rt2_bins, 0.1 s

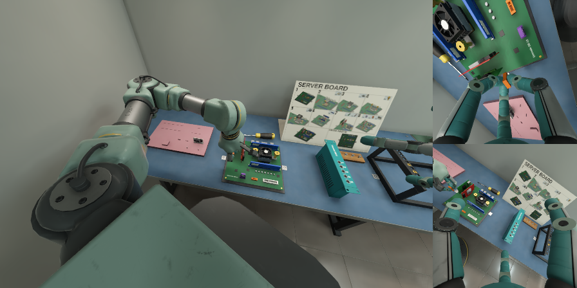R 456 -131 372, 60 53 -60, 60 -79 -11, 142, tips 0 -82 147, 71 41 147, -71 41 147. L 419 223 108, 25 2 -97, -87 -43 -24, 1, tips 0 12 145, 4 -5 145, -5 -5 144. Base. Head 38 48. Camera 88 48 578, 52 41 -75, 61 -79 0

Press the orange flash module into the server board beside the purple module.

0 128 128 128 128 128 128 0 128 128 128 128 128 128 128 128 128 129 110 125 127 137 128 173 128 128 128 128 128 128 128 128 128 128 128 128 128 128
